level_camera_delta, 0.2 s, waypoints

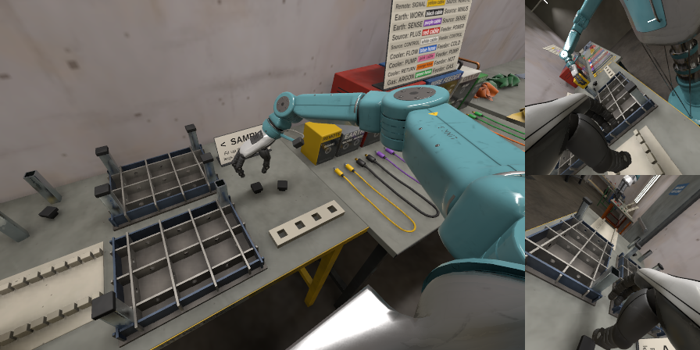R -29 469 501, -2 100 1, -98 -1 -22, 53, tips 15 13 124, 21 81 125, 4 81 125. L -488 386 116, 0 100 1, -86 0 -51, 46, tips 15 -16 124, 21 -77 125, 4 -77 126. Base. Head -31 44. Camera 612, 0 70 72, 100 0 0

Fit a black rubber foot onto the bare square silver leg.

R541528521500513499501t500500500i500500500m500500500 L500500500500500500501t500500500i500501500m500500500 B500500500 E501500
